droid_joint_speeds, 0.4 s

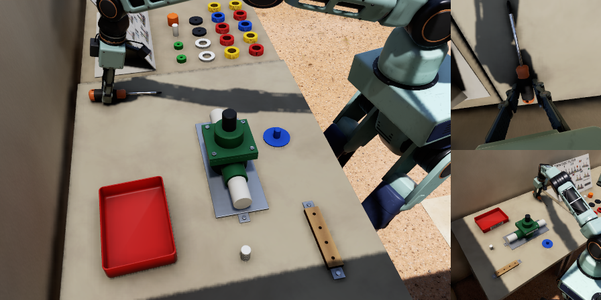R joints 20 73 -31 44 35 51 146, 688 -398 30, 25 -16 -95, 19 97 -12, 34. Torso joints 346. Base. Camera 726 516 717, -27 -62 -74, -92 40 1

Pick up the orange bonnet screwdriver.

[-0.01, -0.39, 0.14, 0.48, 0.06, -0.15, -0.40, 0.83, 0.000, 0.000, 0.000, 0.000]
